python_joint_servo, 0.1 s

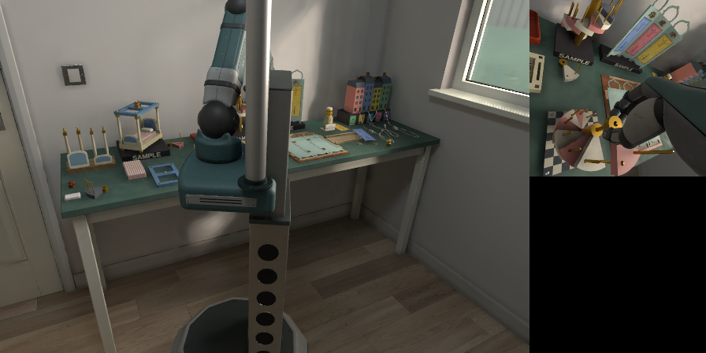R joints 104 28 109 10 -4, -63 -546 989, -2 8 -100, -19 -98 -7, 18, tips 15 30 125, 21 64 125, 4 63 125. Torso joints 672. Base. Camera -116 994 1479, 4 -89 -45, -100 -5 3
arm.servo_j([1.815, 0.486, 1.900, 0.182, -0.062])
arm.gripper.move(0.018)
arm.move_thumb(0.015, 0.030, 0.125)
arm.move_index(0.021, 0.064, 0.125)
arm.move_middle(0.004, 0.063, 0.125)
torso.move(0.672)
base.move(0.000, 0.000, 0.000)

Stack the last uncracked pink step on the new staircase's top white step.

arm.servo_j([1.814, 0.518, 1.911, 0.135, -0.072])
arm.gripper.move(0.003)
arm.move_thumb(0.015, 0.047, 0.119)
arm.move_index(0.020, 0.057, 0.123)
arm.move_middle(0.005, 0.052, 0.120)
